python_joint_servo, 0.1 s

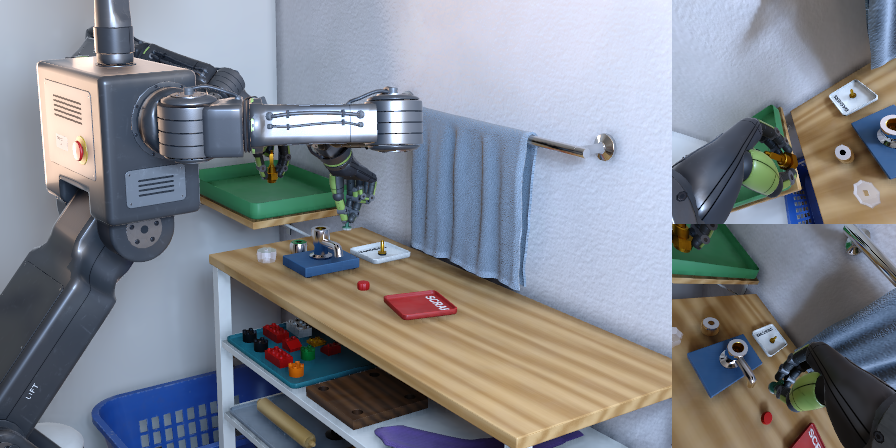R joints 91 33 -102 113 -130 64 -107, 477 -41 137, 0 0 -100, 94 34 0, 0, tips 16 41 124, 23 60 125, 7 49 125, -10 41 61, -21 40 55. L joints 108 59 -116 122 55 -65 79, 477 237 174, 0 1 -100, -100 -9 0, 20, tips 15 -29 124, 24 -65 125, 5 -64 126, -10 -43 56, -22 -42 51. Torso joints 383. Base. Camera -691 -1605 681, 57 78 -28, 81 -59 0
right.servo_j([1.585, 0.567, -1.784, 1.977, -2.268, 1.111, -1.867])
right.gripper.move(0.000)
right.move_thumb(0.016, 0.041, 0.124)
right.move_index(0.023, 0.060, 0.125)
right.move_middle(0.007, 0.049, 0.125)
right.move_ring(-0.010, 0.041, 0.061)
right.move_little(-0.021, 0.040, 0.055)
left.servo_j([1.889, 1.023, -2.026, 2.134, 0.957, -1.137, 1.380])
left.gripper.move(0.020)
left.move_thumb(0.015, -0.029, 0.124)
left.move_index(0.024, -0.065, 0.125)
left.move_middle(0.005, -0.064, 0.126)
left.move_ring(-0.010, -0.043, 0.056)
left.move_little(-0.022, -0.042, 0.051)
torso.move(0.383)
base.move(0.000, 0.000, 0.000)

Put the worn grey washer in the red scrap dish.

right.servo_j([1.574, 0.706, -1.800, 2.054, -2.308, 1.134, -1.824])
right.move_thumb(0.016, 0.044, 0.122)
right.move_index(0.023, 0.058, 0.125)
right.move_middle(0.006, 0.049, 0.124)
left.servo_j([1.890, 1.024, -2.026, 2.134, 0.958, -1.137, 1.379])
left.gripper.move(0.006)
left.move_thumb(0.017, -0.048, 0.118)
left.move_index(0.023, -0.056, 0.122)
left.move_middle(0.005, -0.054, 0.122)
left.move_little(-0.021, -0.041, 0.051)
